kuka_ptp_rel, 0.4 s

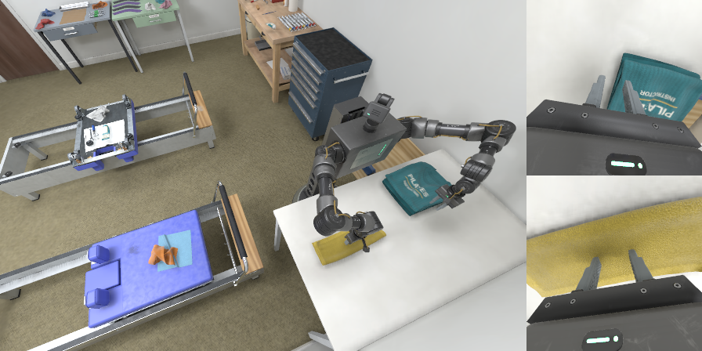R joints 101 35 -117 119 -68 -1 -9, 450 -243 835, 0 0 -100, 2 -100 0, 50. L joints 119 35 -114 114 -68 20 -101, 488 225 976, 0 -11 -99, -100 0 0, 33. Torso joints 674. Base. Camera 603 -818 2081, -51 20 -84, 39 92 -2

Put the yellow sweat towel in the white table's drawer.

R: PTP_REL {A1 -1.32, A2 -0.23, A3 -0.35, A4 -0.46, A5 0.46, A6 -1.74, A7 -0.31}
